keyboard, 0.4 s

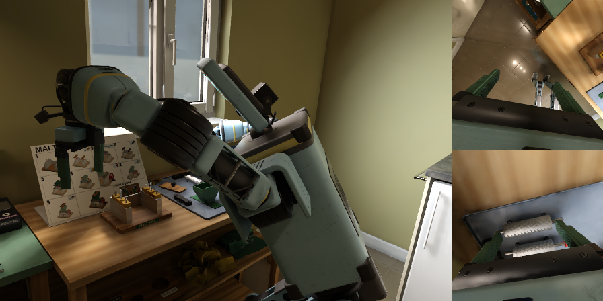R -71 577 1573, 0 100 0, 72 0 -70, 109. L -317 289 719, 0 100 0, 23 0 97, 110. Base. Camera 627, 2 28 96, 100 -7 0

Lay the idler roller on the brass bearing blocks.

R> f9
